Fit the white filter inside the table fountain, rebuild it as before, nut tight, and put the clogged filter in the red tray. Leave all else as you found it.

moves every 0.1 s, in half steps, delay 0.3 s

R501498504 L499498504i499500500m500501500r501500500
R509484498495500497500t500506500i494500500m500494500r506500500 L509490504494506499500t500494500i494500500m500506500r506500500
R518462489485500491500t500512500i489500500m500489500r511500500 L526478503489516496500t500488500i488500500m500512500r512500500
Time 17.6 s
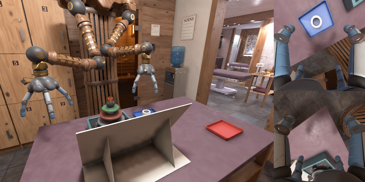C519 R383581410500600500577500564195t500390679i609500679m500609679r391500679e428529503 L520572479500600500423500436196t500610679i610500679m500390679r390500679e437507542

R530444483480500486500t500511500i489500500m500489500r511500500e523488496 L540468504483522495500t500489500i489500500m500511500r512500500
R536432481477498481500t500508500i489500500m500489500r511500500e530484492 L546464505479526494500t500492500i489500500m500511500r511500500
R539424477472498478500t500505500i489500500m500489500r511500500e533482490 L552460506475530491500t500494500i489500500m500511500r511500500
R544416472470500478500t500505500i489500500m500489500r511500500e528484493 L556454503474534489500t500495500i489500500m500511500r511500500
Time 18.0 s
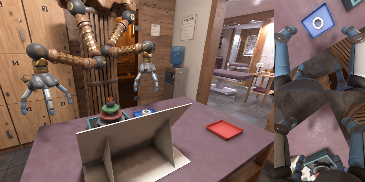C519 R386576408504600493577501564181t500400679i600500679m500600679r400500679e430529503 L524569479502600494418498443181t500600679i600500679m500400679r400500679e437508543

R547410469468500475500t500506500i489500500m500489500r511500500e497502504 L560450504473536484500t500494500i489500500m500511500r511500500
R551404467467500471500t500507500i489500500m500489500r511500500e463522513 L565448503471538482500t500493500i489500500m500511500r511500500
R553400468467500469500t500508500i489500500m500489500r511500500e446530516 L569446503469542480500t500492500i489500500m500511500r511500500
R557398469468498467500t500508500i489500500m500489500r511500500e449524510 L573444502468544477500t500491500i489500500m500511500r512500500
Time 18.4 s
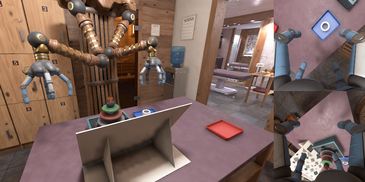C519 R396558401520594472577502564159t500408679i587500679m500587679r413500679e436526503 L536559478506597475406497465159t500592679i587500679m500413679r414500679e442513546

R561398469470498466500t500509500i489500500m500489500r511500500e465512499 L575444501468544475500t500491500i488500500m500512500r512500500
R563398472474498464500t500509500i488500500m500488500r512500500e499496484 L576444499467544473500t500491500i488500500m500512500r512500500
R564400474481498462500t500509500i488500500m500488500r512500500e522482470 L576446499467544473500t500491500i488500500m500512500r512500500
R564404478489496461500t500509500i488500500m500488500r512500500e523478464 L574448496467544473500t500491500i488500500m500512500r512500500
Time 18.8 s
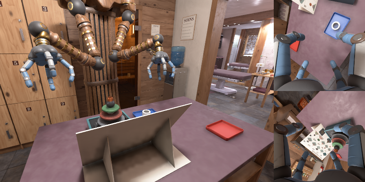C519 R409535393540578452577500564135t500418679i573500679m500573679r427500679e427531506 L551546477509587452400509497135t500581679i573500679m500427679r428500679e453519550

R560412485499496463500t500511500i487500500m500487500r513500500e525472454 L568450495465544473500t500489500i488500500m500512500r512500500
R558418493507494465500t500512500i487500500m500487500r513500500e515476454 L564452494465544473500t500488500i487500500m500513500r513500500
R557424501517494467500t500512500i493500500m500493500r507500500e501480453 L557458491466542475500t500488500i494500500m500506500r506500500
R555434509527492469500t500513500i494500500m500494500r506500500e496480450 L549464489467542479500t500487500i494500500m500506500r506500500
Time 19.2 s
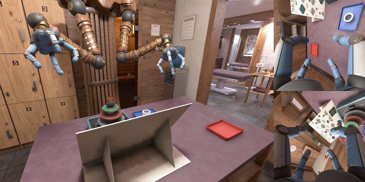C519 R424513387559559446574487566109t500430679i559500679m500559679r441500679e429528500 L568534475505572430409532526108t500569679i558500679m500442679r442500679e469523550

R546448513530492473500t500513500i496500500m500496500r504500500e467494459 L536474491471538484500t500487500i496500500m500504500
R538462516530494482500t500505499i491500498m500491498r509500498e432514470 L526482493476530489500t500495499i491500498m500509498r509500498
R531472518530494483500t500517494i473500490m500473490r527500490e421518476 L518484493481524492500t500483494i473500490m500527490r527500490
R526476522531496486500t500503500i501500500m500501500r499500500e425512477 L513486494483522493500t500497500i501500500m500499500r499500500
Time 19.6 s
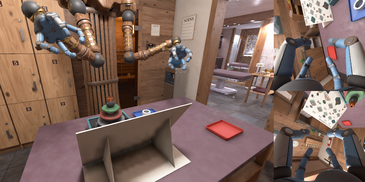C519 R438497387575551457565460565082t500447679i548500679m500548679r452500679e431523489 L579525472490554416429555544082t500553679i548500679m500452679r452500679e486522547

R526480523533498488500e429508478 L511488494483522495500e549490501
R527482526535498491500r486500504e435504477 L509490496485520495500e549498512
R529484526534498492500m500505501e444498475 L509494498485520495500e548498514
R533482529538498495500e446494473 L507494495482522496500t500501500e548496514
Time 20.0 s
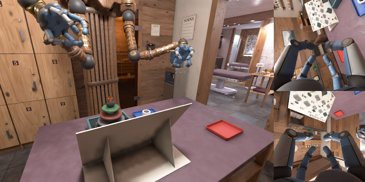C519 R445491391581552472558439554059t500458677i536500676m500536676r463500676e416525483 L582521470476542413442566548059t500542677i537500676m500464676r464500676e497518544

R534482533541502498500e445490469 L503494496482522498500e550494514
R536482536545504501500e449486468 L501494496484524499500e550492514
R541482541550508506500e452480462 L494494499484526499500e551490512
R546480548555512511500e454472456 L489492504484526501500e547488511
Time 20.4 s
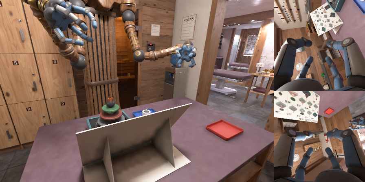C519 R452487397583555487556424534071t500454679i546500679m500545679r454500679e403525478 L583520468462533413453573548072t500546679i546500679m500454679r454500679e508518548

R551478551556518517500e459466449 L486492507486526499500e544490513
R557476554552524525500e467458442 L485490513486524497500e544496523
R559476554549530528500e476450438 L482486519489522496500e544502537
R559474554543534531500e484442436 L481484523493520495500e542506545
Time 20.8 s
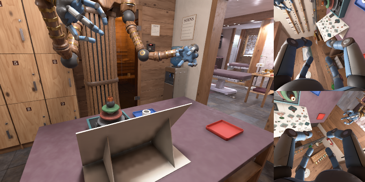C519 R462483407578562503562422498071t500454679i546500679m500545679r454500679e392521470 L581518467446523419463579548072t500546679i546500679m500454679r454500679e518516551

R560476555537538532500e493434433 L482480527495518493500e540506545
R563478553532542533500e503426431 L481478533498518491500e540506547
R563478551528546534500e514418429 L480472537500516488500e539504549
R564480549524548533500e526410432 L483466544504514482500e540502553
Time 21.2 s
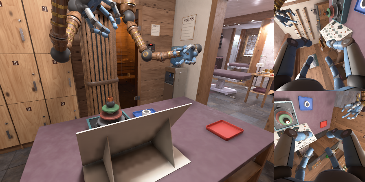C519 R474479418564576510572445457071t500454679i546500679m500545679r454500679e386511457 L576515471433521428474584548072t500546679i546500679m500454679r454500679e526517559

R565482552520550531500e535404438 L484460550505512476500e544498558
R565484552517550528500e538400442 L485456554507512475500e549494561
R564486549513550527500e541394447 L487454555509510473500e555486560
R562490549510548522500e544392454 L489450555512510470500e561478561
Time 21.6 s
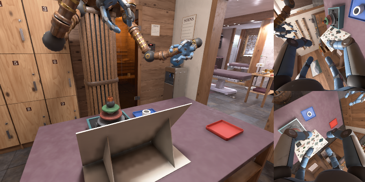C519 R488475429545589507561476424071t500454679i546500679m500545679r454500679e388493442 L572509479429531437491585552072t500546679i546500679m500454679r454500679e534519570

R558492546508546520500e546392464 L491448557512510468500e569468563
R556494546509548518500e552396474 L492446560514508468500e575458566
R558496546509548518500e560400483 L492442562515508464500e579446567
R557500544507546516500e563406492 L492442562516508462500e581436565
